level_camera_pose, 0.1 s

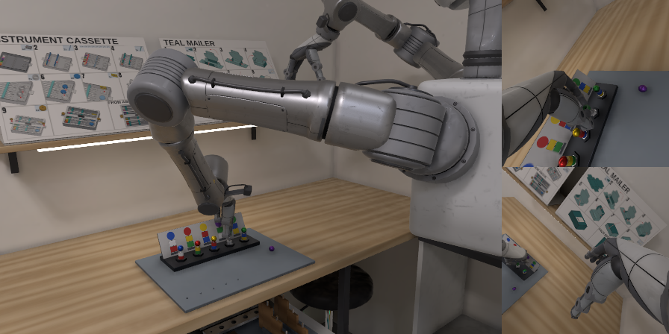R 150 45 1183, 0 100 0, -73 0 69, 104, tips 9 -10 133, 25 112 135, 7 113 135, -11 113 131. L -74 443 1072, 0 100 1, -8 1 -100, 0, tips 18 -40 122, 19 -65 123, 7 -48 70, -11 -45 62. Base. Camera 497, -1 23 97, 100 2 0
R538511546500600500427500569104t500500500i500500500m500500500r500500500 L481611518500600501492501400000t500500500i500500500m500500500r500500500 B500500500

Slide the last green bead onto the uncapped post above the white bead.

L482613518500600501492501400000t500496499i501504498
